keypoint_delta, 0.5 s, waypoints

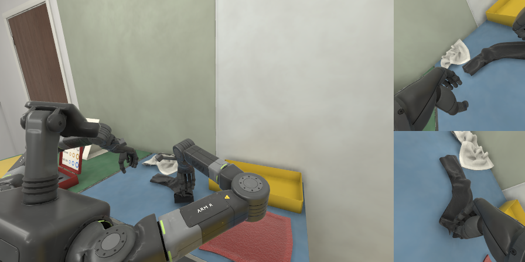R -75 472 699, 2 96 -26, -10 27 96, 1, tips 14 33 126, 22 49 125, 3 50 126, -13 47 122, -28 49 110. L -333 392 781, -1 100 0, -46 0 -89, 44, tips 15 -17 124, 21 -76 125, 4 -77 125, -13 -77 122, -27 -79 110. Base. Camera 523, -1 27 96, 100 3 0

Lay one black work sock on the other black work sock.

R492522565504478457505483446t501513497i499493498m500496498r500500500l500500500 L500500500502500504498500496t500500499i500499500m500500500r500500500l500500500 B500500500
